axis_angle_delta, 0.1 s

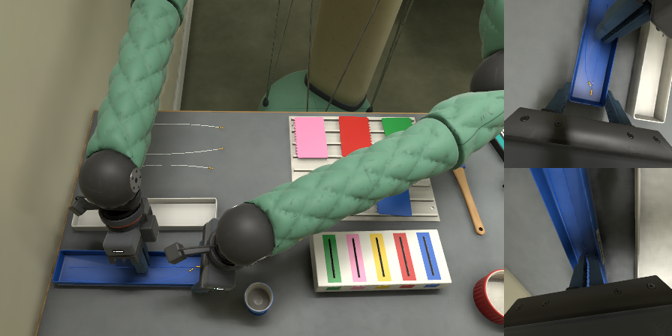R 997 188 874, 23 27 -94, -74 -58 -35, 6. L 936 275 868, 26 -33 -91, -78 -63 0, 60. Camera 1029 472 1590, -38 -31 -87, -64 77 1

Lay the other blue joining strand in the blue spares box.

right position: 0.0 0.0 0.0; gripper: 1.1
left position: 0.0 0.0 0.0; rotation: -0.89 -0.46 0.00 0.1; gripper: 5.7
